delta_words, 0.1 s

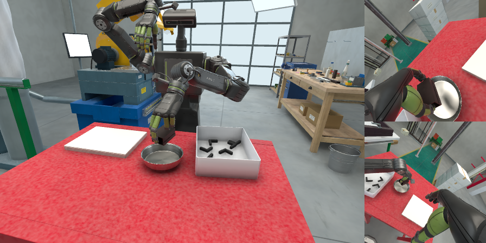R -136 9 912, 0 100 0, -22 0 -97, 96, tips 15 -12 123, 21 106 124, 4 106 125, -13 107 122, -28 104 102. L -62 282 612, 0 100 0, 48 0 88, 64, tips 15 -12 124, 24 -84 125, 6 -98 125, -10 -43 56, -22 -41 51. Camera 399, 1 36 93, 100 -1 0

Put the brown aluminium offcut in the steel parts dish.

R right 0 L left 6 down 21 ccw 1 close 15t501492500i499509500r500500500l500500500
